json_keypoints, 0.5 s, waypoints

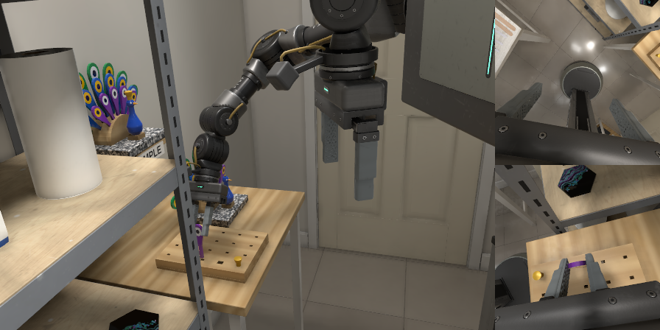R 575 -318 116, 27 50 -82, 87 -49 0, 27. L 362 139 439, 0 0 -100, 0 -100 0, 110. Base. Camera 540 623 663, -10 -92 -38, -99 14 -8
{"right": {"points": [542.2, -377.5, 214.7, 554.7, -306.4, 116.1, 595.4, -329.1, 115.9]}, "left": {"points": [362.3, 138.7, 559.5, 362.3, 73.6, 439.5, 362.1, 203.6, 439.4]}, "base": [0.0, 0.0, 0.000]}

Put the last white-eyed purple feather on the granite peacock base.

{"right": {"points": [495.9, -405.5, 302.4, 547.0, -370.1, 199.3, 558.5, -386.3, 201.3]}, "left": {"points": [361.5, 138.6, 559.7, 361.7, 73.6, 439.8, 361.5, 203.6, 439.7]}, "base": [-0.1, 0.0, 0.000]}
